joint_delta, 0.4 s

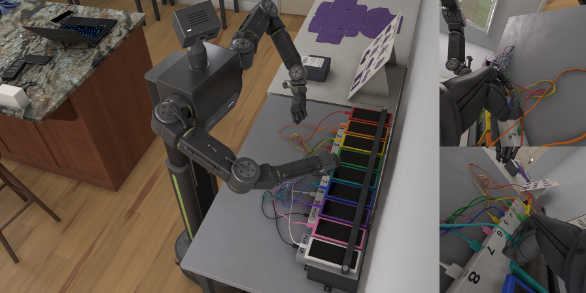R joints 67 3 -91 63 103 -46 -61, 489 152 101, 9 11 -99, -25 96 9, 0, tips 20 31 89, 15 49 91, 6 38 52, -8 37 47, -19 35 43. L joints 79 112 -125 130 115 -23 -104, 265 336 114, 37 4 -93, -19 98 -3, 13, tips 14 -22 90, 14 -58 92, 6 -37 63, -9 -34 56, -18 -33 50. Torso joints 860. Base. Camera 918 -864 1370, -49 51 -71, 79 60 -11

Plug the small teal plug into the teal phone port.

R480470546417555417349500t496519487i506477479m500500500r500500499l500500500 L501499500499501500500501t500500500i500499499m500500499r500500500l501500499 B500500500
